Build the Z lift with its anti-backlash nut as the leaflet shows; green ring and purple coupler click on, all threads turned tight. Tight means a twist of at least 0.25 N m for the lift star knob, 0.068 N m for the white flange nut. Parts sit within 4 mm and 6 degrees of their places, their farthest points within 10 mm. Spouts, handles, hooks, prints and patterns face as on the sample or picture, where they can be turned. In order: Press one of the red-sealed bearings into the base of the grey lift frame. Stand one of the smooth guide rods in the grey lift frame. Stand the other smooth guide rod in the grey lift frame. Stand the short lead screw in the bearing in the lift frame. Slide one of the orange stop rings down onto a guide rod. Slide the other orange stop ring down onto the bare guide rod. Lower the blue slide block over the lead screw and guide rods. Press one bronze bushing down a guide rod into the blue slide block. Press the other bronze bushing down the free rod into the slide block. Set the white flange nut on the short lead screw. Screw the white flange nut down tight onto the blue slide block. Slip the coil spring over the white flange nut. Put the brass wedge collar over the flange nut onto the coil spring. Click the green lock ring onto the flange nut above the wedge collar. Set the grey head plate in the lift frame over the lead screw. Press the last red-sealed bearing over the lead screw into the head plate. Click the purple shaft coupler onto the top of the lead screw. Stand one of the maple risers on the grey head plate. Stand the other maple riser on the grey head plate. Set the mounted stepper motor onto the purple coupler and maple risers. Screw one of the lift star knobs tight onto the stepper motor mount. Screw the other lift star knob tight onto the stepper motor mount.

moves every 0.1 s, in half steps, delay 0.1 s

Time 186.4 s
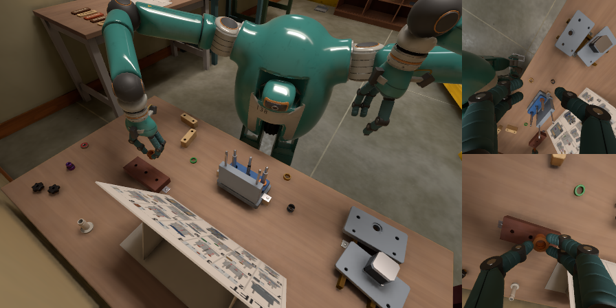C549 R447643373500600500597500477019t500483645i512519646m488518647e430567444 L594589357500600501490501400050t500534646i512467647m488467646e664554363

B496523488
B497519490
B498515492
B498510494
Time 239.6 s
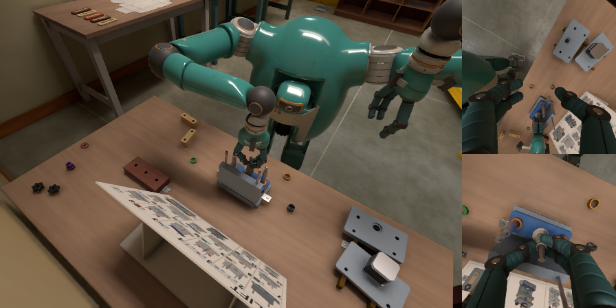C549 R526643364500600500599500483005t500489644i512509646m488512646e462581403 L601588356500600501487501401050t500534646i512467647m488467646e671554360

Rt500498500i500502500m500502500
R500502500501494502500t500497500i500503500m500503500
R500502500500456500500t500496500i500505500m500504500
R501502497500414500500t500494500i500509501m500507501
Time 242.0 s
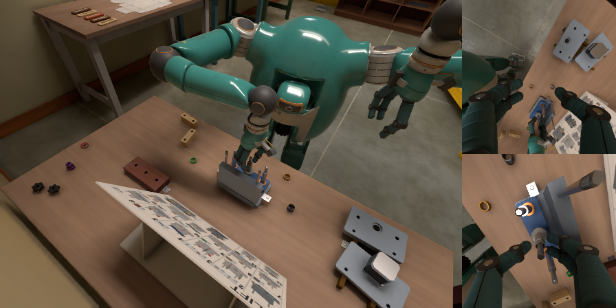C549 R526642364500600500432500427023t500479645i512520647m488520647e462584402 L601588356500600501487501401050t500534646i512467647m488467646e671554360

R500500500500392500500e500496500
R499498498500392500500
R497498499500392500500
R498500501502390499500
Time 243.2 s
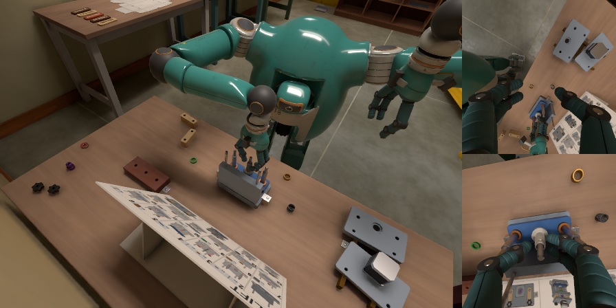C549 R526642364500600500577500436022t500480645i512519647m488519647e462584402 L601588356500600501487501401050t500534646i512467647m488467646e671554360

Rt500505500i500494500m500495500
Rt500506500i500494500m500495500
Rm500495500
Rt500503499i500497499m500497499
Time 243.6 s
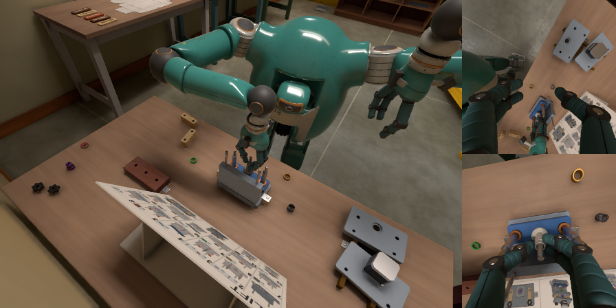C549 R526642364500600500576500435009t500486646i512512647m488513647e462584402 L601588356500600501487501401050t500534646i512467647m488467646e671554360

Rt500508496i500493497m500494497
Rt500513493i500490495m500490495
hold
Rt500512494i500491496
Rt500513494i500490496m500490496
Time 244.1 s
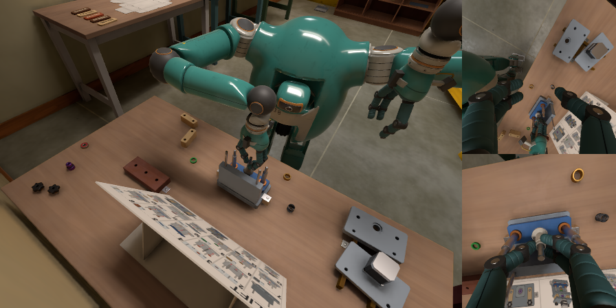C549 R526642364500600500576500435005t500488645i512510646m488511646e462584402 L601588356500600501487501401050t500534646i512467647m488467646e671554360

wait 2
R499504503
R497506503500508500500
R499506503501544502500e498496501
R501508502501586502500
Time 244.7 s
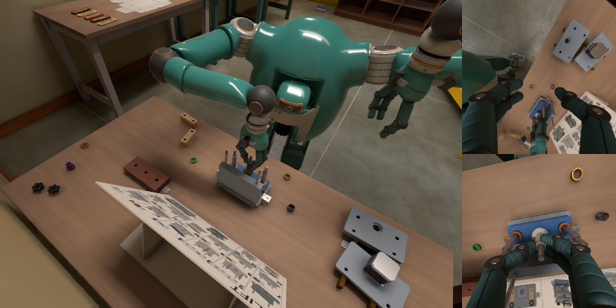C549 R526642364500600500572500430005t500488645i512510646m488511646e461585403 L601588356500600501487501401050t500534646i512467647m488467646e671554360

R501508502500604500500
R501508502500608500500
R501508502500610500500
R503508501500610500500
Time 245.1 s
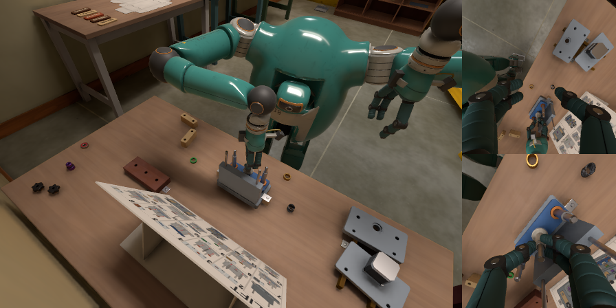C549 R526643364500600500493500400004t500488645i512510646m488510646e462584402 L601589356500600501487501401050t500534646i512467647m488467646e671554360

R502508499500608500500
R502508499500608500500
R502508499500608500500e503498497
R502508499500610500500e503496497
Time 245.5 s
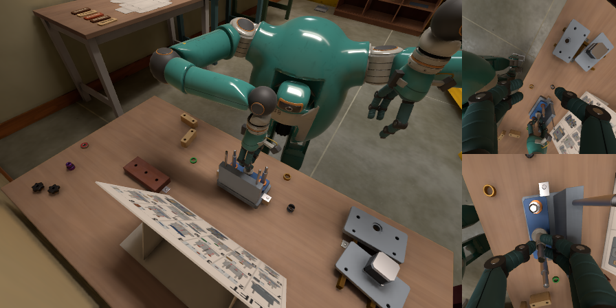C549 R527643364500600499423500436004t500488644i512510646m488510646e462584402 L601589356500600501487501401050t500534646i512467647m488467646e671554360

R501508497502610499500
R501508497502608499500
R499508498500608500500
R499508498500610500500
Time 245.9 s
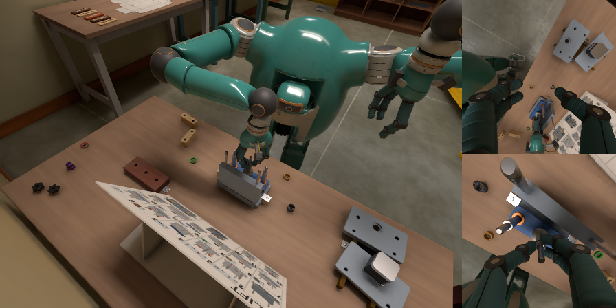C549 R527644363500600500401500513004t500488644i512510646m488510646e462584402 L601589356500600501487501401050t500534646i512467647m488467646e671554360

R499508498500610500500
R499508498500610500500
R497508499500608500500
R497508499500608500500
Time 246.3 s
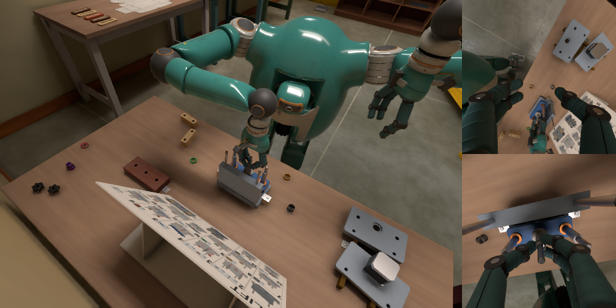C549 R527644363500600500442500581004t500488644i512510646m488510646e462584402 L601589356500600501487501401050t500534646i512467647m488467646e671554360

R497508499500608500500
R497508499498608501500
R496508500498610501500
R496508500500610500500
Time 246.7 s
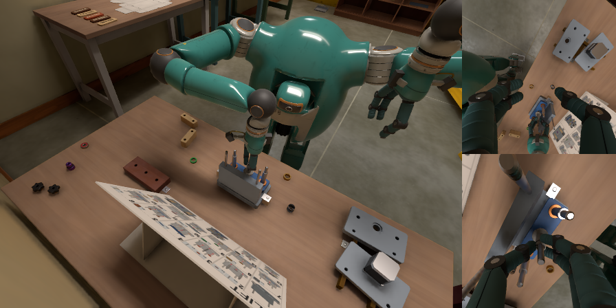C549 R526644363500600500519500598005t500488644i512510646m488511646e462585402 L601588356500600501487501401050t500534646i512467647m488467646e671554360

R496508501500610500500
R496508501501610502500e499496503
R496508501501610502500
R496508501500608500500
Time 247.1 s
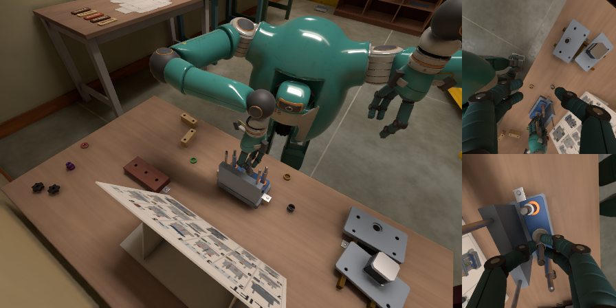C549 R526645363500600500585500553005t500488644i512510646m488511646e462584402 L601588356500600500487500401050t500534646i512467647m488467646e671554360

R499508503498608501500
R499508503499602503500
R498508501501564502500
R498508501500524500500
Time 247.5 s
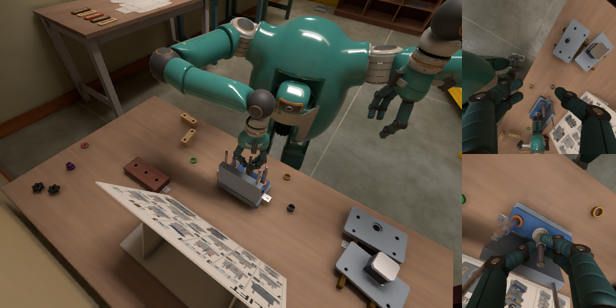C549 R526645364500600500599500488005t500488644i512510646m488510646e462585403 L601588356500600501487501401050t500534646i512467647m488467646e671554360

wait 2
R498504501t500510496i500492497m500493497
Rt500503499i500497499m500497499
Rt500499500i500501500m500501500
R499504498501494502500t500498500i500502500m500502500
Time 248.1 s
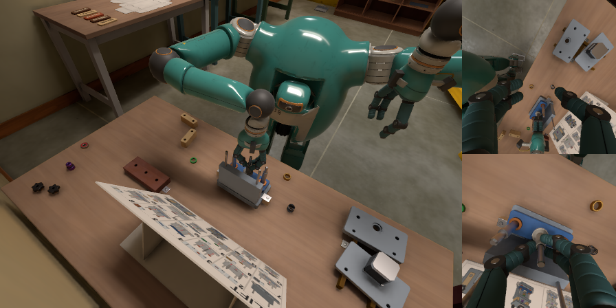C549 R526645364500600500599500487005t500488645i512510646m488511646e461585403 L601589356500600501487501401050t500534646i512467647m488467646e671554360

R499502498501460502500t500497500i500503500m500503500
R499502498502422499500t500496500i500504500m500504500
R502502499502406499500t500493500i500508500m500508501
R502502499500404500500t500495500i500509500
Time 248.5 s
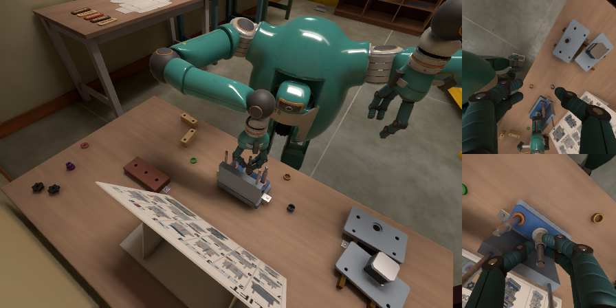C549 R526645363500600500597500526013t500484645i512514646m488514646e462585402 L601588356500600501487501401050t500534646i512467647m488467646e671554360

R502500499500404500500i500505501
R502500499500404500500e501494497
R502500499500402500500
R502498499500402500500
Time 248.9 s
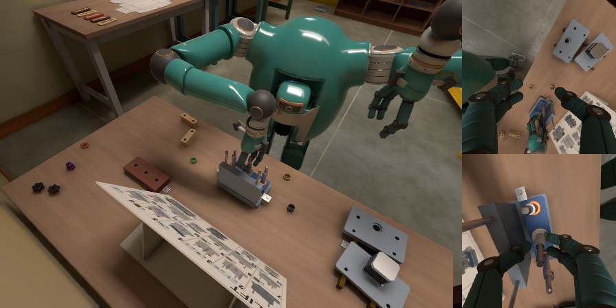C549 R526645363500600500555500584023t500480645i512520647m488520646e462585402 L601589356500600501487501401050t500534646i512467647m488467646e671554360

R502496499500404500500
R502500499502404499500
R502502499502404499500
R503500501500410500500
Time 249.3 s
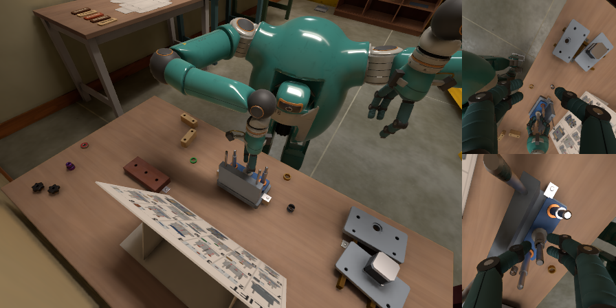C549 R526645363500600500494500600023t500480645i512520647m488520646e462585402 L601588356500600500487500401050t500534646i512467647m488467646e671554360

R501500502500444500500
R500500500500480500500
hold
Rt500503500i500495499m500496500
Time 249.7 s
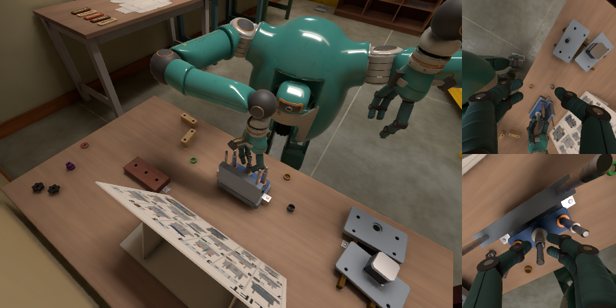C549 R527645363500600500452500588023t500480645i512520647m488520646e462585402 L601588356500600501487501401050t500534646i512467647m488467646e671554360

Rt500504500
Ri500495500m500495500
Rt500504500i500496500m500495500
Rt500504500i500496500m500495500
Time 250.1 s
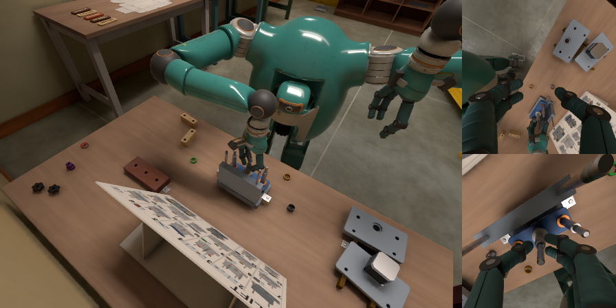C549 R527645363500600500452500588015t500483645i512516646m488516646e462585402 L601588356500600501487501401050t500534646i512467647m488467646e671554360

Ri500495500m500495500
Rt500504500
Rt500502499i500498499m500499499
Rt500507497i500495498m500496498
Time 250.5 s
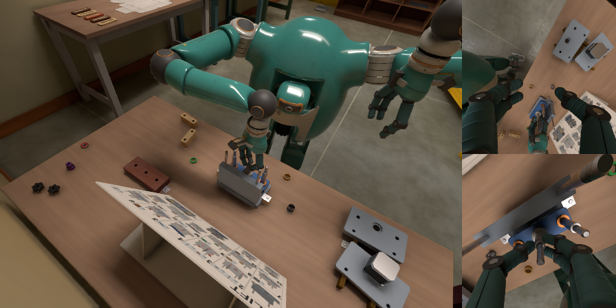C549 R527645363500600500453500588009t500486645i512512647m488511647e462585402 L601588356500600501487501401050t500534646i512467647m488467646e671554360

Rt500511495i500492496m500492496
Rt500512495i500491496m500491497
Ri500490496m500491497
Rt500511495
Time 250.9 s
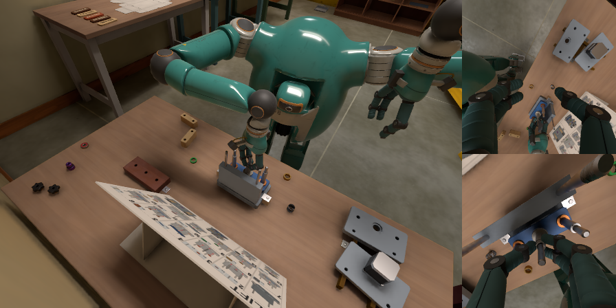C549 R527645363500600500453500588005t500488644i512511646m488510646e462585402 L601588356500600501487501401050t500534646i512467647m488467646e671554360

Rt500509496i500492497m500494497
Rt500508497i500493498m500495498
hold
R499504498
R499506498500506500500
R499508498500540500500t500509496m500494498
R497508499500578500500t500511495i500491496m500493497e498498501
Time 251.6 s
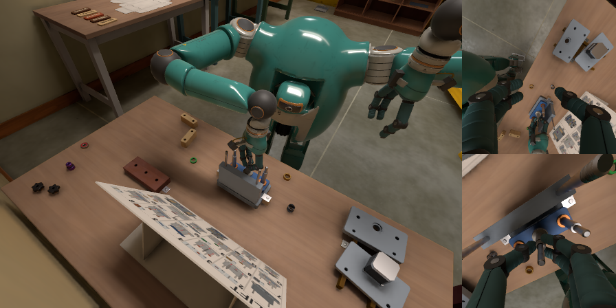C549 R527645363500600500464500593005t500488645i512511646m488510646e462585402 L601588356500600501487501401050t500534646i512467647m488467646e671554360

R496508500500596500500t500512495i500490496m500492497
R496508501500596500500m500491497
R496508501500598500500t500512494
R496508501500598500500
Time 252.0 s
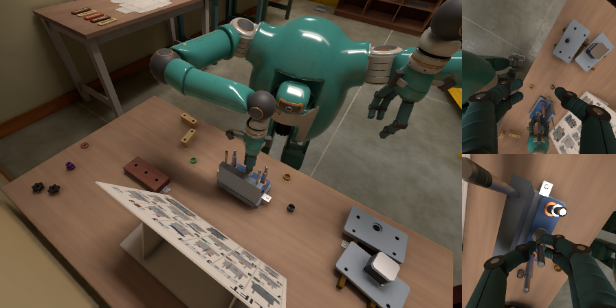C549 R526645363500600500525500597005t500488644i512511646m488510646e462585402 L601589356500600501487501401050t500534646i512467647m488467646e671554360

R496508501501598502500
R496508501499598503500
R496508501498598501500
R497508503500598500500
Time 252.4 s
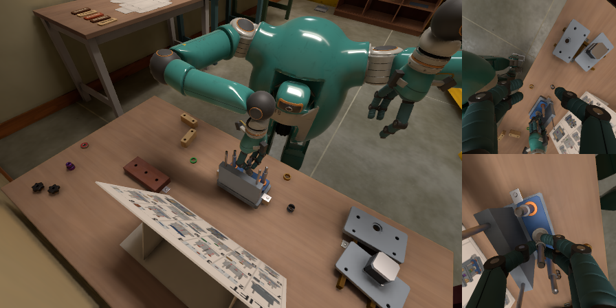C549 R526646363500600500588500547005t500488644i512511646m488510646e462585402 L601589356500600501487501401050t500534646i512467647m488467646e671554360

R497508503500598500500
R499508503501592502500
R498506501501558502500
R498506501
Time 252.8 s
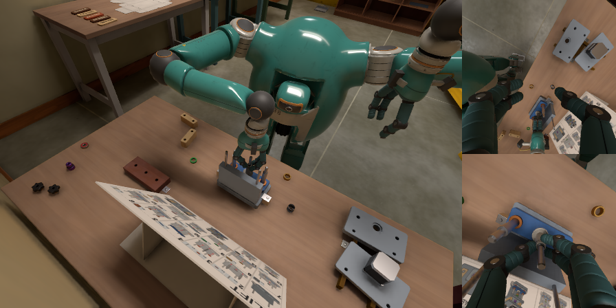C549 R526646364500600500599500489004t500488644i512511646m488510646e462586402 L601589356500600501487501401050t500534646i512467647m488467646e671554360

R498506501500504500500
hold
Rt500509496i500493497m500494497
R498504501t500503499i500497499m500498499
R498502501t500499500i500501500m500501500
Rt500498500i500502500m500502500
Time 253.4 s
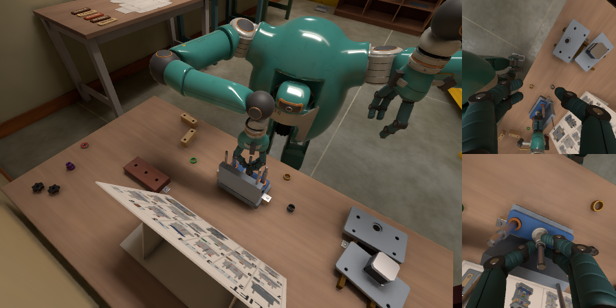C549 R526646364500600500599500487006t500487645i512511646m488510646e461586402 L601589356500600501487501401050t500534646i512467647m488467646e671554360

R498502501501494502500t500497500i500503500m500503500
R500502500501460502500t500496500i500504500m500504500
R500502500500424500500t500494501i500507501m500509501
R502502499502406499500i500508501m500510501e501494502
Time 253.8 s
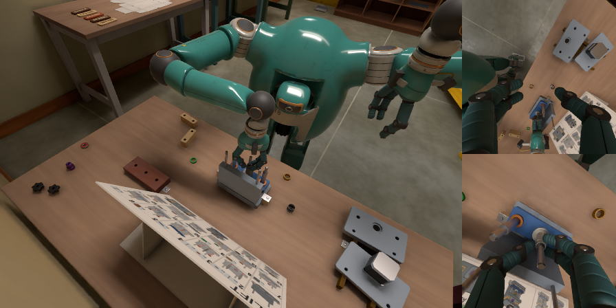C549 R526646364499600500600501508013t500484645i512515646m488513646e462586402 L601588356500600501487501401050t500534646i512467647m488467646e671554360

R502500499502404499500i500505501m500506501
R502498499500404500500i500502500m500502500
R502502499500404500500t500499500m500499500
R501498497500404500500
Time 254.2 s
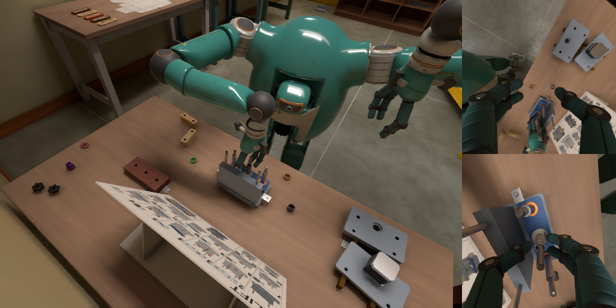C549 R526646363500600500562500578023t500480645i512520647m488520646e462586402 L601589356500600501487501401050t500534646i512467647m488467646e671554360

R502498499502404499500
R503500501502404499500
R503500501500402500500
R502500499500404500500
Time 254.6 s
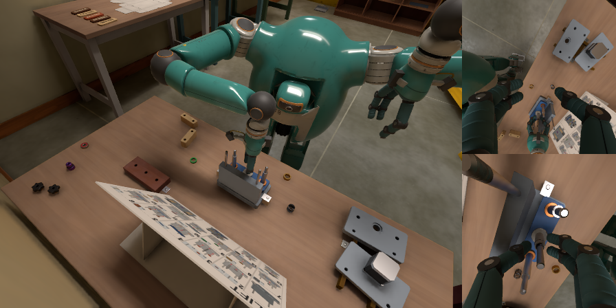C549 R527646363500600500494500600023t500479645i512520647m488520646e462586402 L601588356500600501487501401050t500534646i512467647m488467646e671554360

R502500499500412500500e499494498
R500500500500444500500
hold
hold
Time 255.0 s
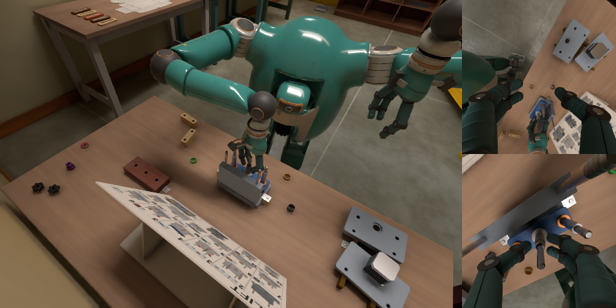C549 R527646363500600500453500588023t500479645i512520646m488520646e462585402 L601589356500600501487501401050t500534646i512467647m488467646e671554360

Rt500504500i500496500m500496500
Rt500505500i500495500
Rm500495500
Rt500505500i500495500m500495500
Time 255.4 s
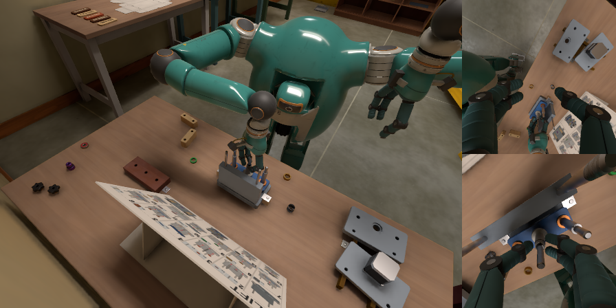C549 R527646363500600500453500588016t500483645i512517647m488517646e462585402 L601588356500600501487501401050t500534646i512467647m488467646e671554360

Rt500505500i500495500m500495500
Ri500495500m500495500
Rt500502499i500499499m500499499
Rt500507496i500495497m500495497
Rt500513494i500492496m500491496
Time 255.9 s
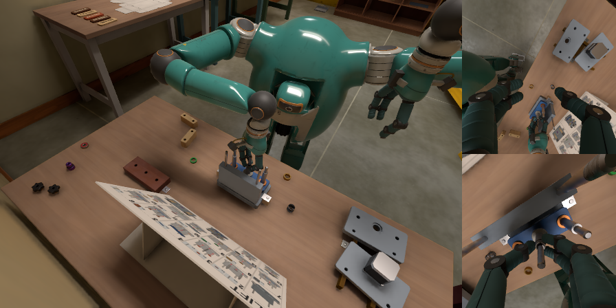C549 R527646363500600500453500588008t500487645i512512646m488512646e462585402 L601588356500600501487501401050t500534646i512467647m488467646e671554360

Rt500514494i500491497m500490496
hold
Ri500491497m500490496
Ri500490496m500489496
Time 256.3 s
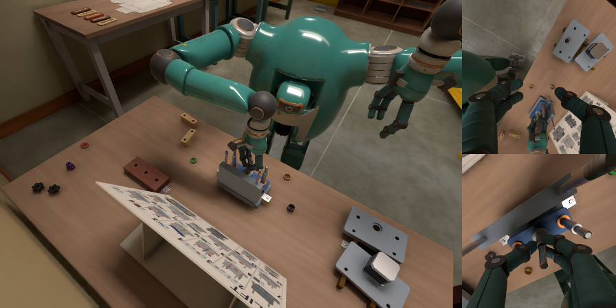C549 R527646363500600500453500588005t500489644i512511646m488511646e462585402 L601588356500600501487501401050t500534646i512467647m488467646e671554360

hold
hold
R501504497
R500506496500506500500
